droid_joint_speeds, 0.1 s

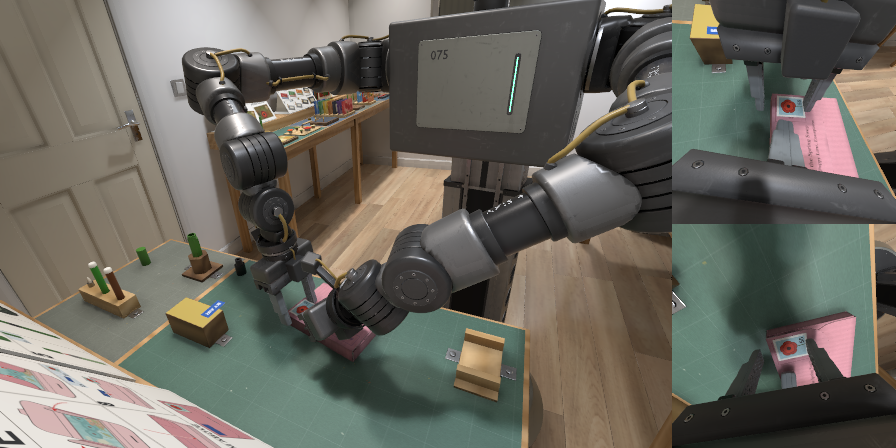R joints 94 25 -118 99 -56 4 76, 508 -165 838, -3 14 -99, -100 4 4, 60. L joints 83 4 -120 75 -14 23 -110, 513 -120 840, -17 -73 -66, -97 23 0, 0. Torso joints 732. Camera 839 213 1265, -69 -56 -46, -59 80 -8

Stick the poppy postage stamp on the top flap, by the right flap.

[0.01, 0.01, 0.00, 0.01, -0.01, 0.01, -0.01, 0.46, 0.00, 0.00, 0.00, -0.01, 0.00, 0.01, 0.00, 1.00, 0.000]
